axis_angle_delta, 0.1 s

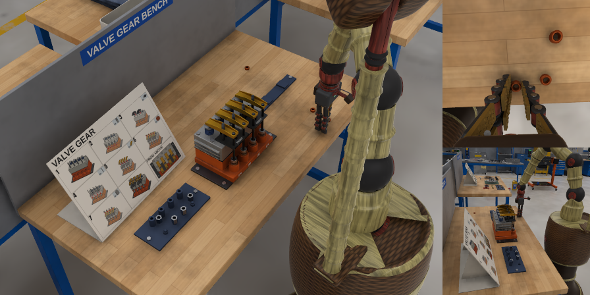R 391 -325 27, 0 0 -100, 15 -99 0, 17. Base. Camera -424 941 1451, 50 -47 -72, -70 -71 -2

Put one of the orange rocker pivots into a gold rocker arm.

position: 0.3 1.2 2.4; gripper: 1.0
base: 0.0 0.0 0.0
